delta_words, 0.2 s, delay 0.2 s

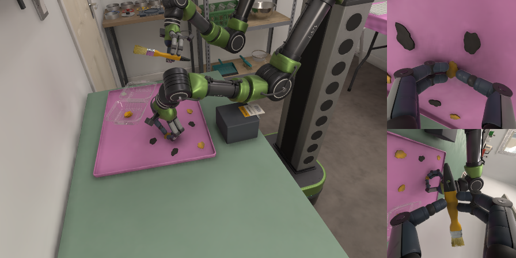R -94 363 827, 9 39 -92, 41 -85 -33, 15, tips 0 -16 129, 12 16 130, -12 16 130. L -130 567 647, -1 100 0, -80 -1 61, 12, tips 0 16 128, 12 -13 131, -12 -13 130. Base. Camera 1411, -5 64 77, 100 7 0

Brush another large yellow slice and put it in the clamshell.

R down 1 near 2 close 15t500512493i500489494m500491495 L left 35 up 76 near 13 tipaway 3 cw 7 tipleft 13 close 12t500497499i500502498m500502499 B500500500
